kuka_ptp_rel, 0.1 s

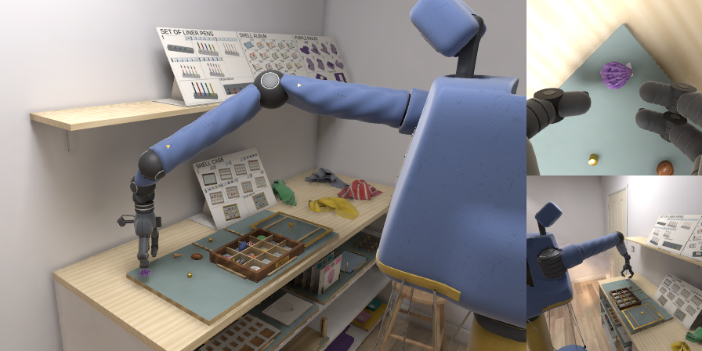R joints 101 -18 -142 56 -44 37 -132, 889 234 68, -1 0 -100, 60 -80 -1, 45, tips 0 -34 159, 15 33 161, -15 33 160. Torso joints 778. Base. Camera -81 1105 772, 50 -81 -30, -85 -53 3

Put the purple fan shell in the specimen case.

PTP_REL {A1 -0.90, A2 0.22, A3 1.31, A4 -0.91, A5 -1.78, A6 -0.84, A7 -1.62}
GRIP(44.6)
SET_torso({t1 -2.8})
